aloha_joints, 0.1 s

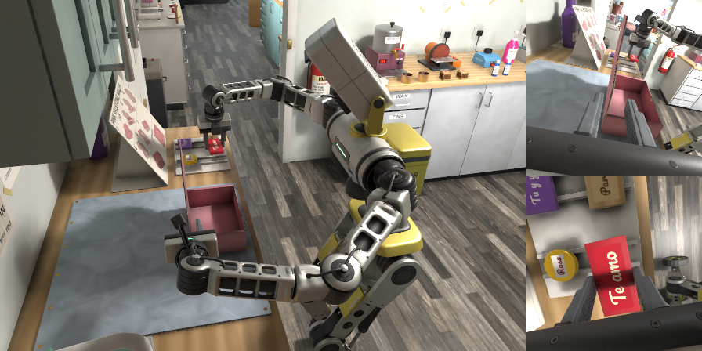R joints 88 66 -79 99 -99 103 -64, 444 -386 81, 2 -18 -98, -100 -9 -1, 49. L joints 74 45 -61 58 -33 83 -79, 554 188 184, 1 -98 -21, -100 -1 0, 30. Torso joints 389. Base. Camera 537 994 842, -16 -82 -55, -98 19 1
[1.290, 0.779, -1.056, 1.018, -0.571, 1.442, -1.381, 0.27, 1.532, 1.151, -1.375, 1.723, -1.728, 1.805, -1.120, 0.45, 0.389, 0.000, 0.000, 0.000]

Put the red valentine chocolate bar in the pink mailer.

[1.290, 0.779, -1.056, 1.017, -0.571, 1.442, -1.381, 0.27, 1.562, 1.080, -1.353, 1.785, -1.703, 1.839, -1.244, 0.39, 0.389, 0.000, 0.000, 0.000]
